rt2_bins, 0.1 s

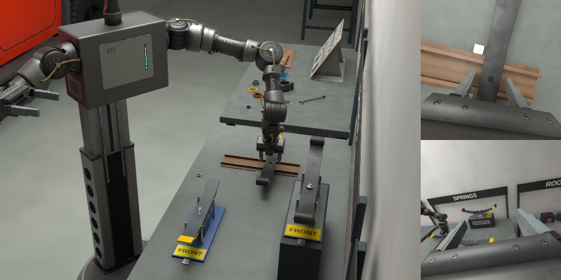R 435 -428 574, 75 66 -7, 66 -75 6, 110. L 411 489 39, -20 26 -94, 79 61 0, 64. Camera 1709 -862 1169, -69 54 -49, 62 78 0

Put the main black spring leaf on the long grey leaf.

0 128 128 128 128 128 128 0 128 128 126 128 128 128 108
